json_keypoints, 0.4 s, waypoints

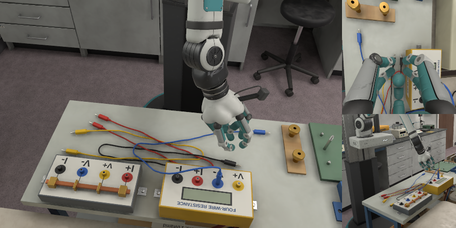R 552 277 112, 9 42 -90, 78 -60 -19, 28, tips 0 -26 146, 25 -8 147, 11 15 146, 12 -17 93, -17 -6 146. Base. Camera 1047 287 739, -63 -22 -75, -34 94 1
{"arm": {"points": [540.5, 227.7, 220.5, 533.1, 291.8, 116.5, 570.6, 263.2, 107.3], "thumb": [0.0, -26.3, 146.2], "index": [25.3, -8.5, 146.8], "middle": [11.4, 14.7, 146.2], "ring": [12.1, -17.3, 93.4], "little": [-17.5, -5.7, 146.3]}, "base": [0.0, 0.0, 0.000]}

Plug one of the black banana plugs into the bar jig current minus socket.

{"arm": {"points": [548.2, 218.1, 136.2, 535.8, 295.1, 42.0, 562.8, 261.6, 22.8], "thumb": [0.0, -26.4, 146.2], "index": [25.2, -8.8, 146.7], "middle": [11.5, 14.8, 145.3], "ring": [12.1, -17.4, 93.1], "little": [-17.4, -5.6, 146.3]}, "base": [-0.2, 0.0, 0.000]}
